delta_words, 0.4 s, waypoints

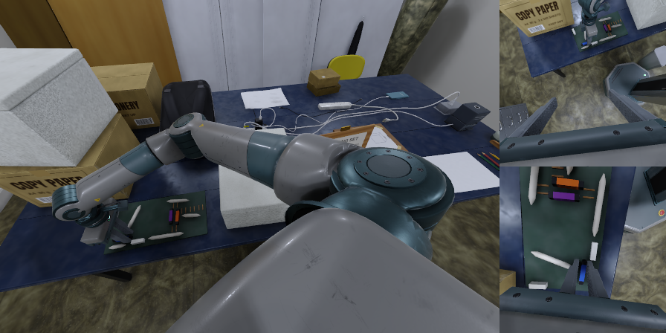R -438 673 213, 0 100 0, 14 0 -99, 20. L -517 337 -138, 1 95 30, 100 0 -1, 128. Base. Head -45 52. Camera 1450, 0 78 62, 100 0 0

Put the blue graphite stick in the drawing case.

R down 1 ccw 1 tipleft 1 close 10 L right 1 B500500500 E501499
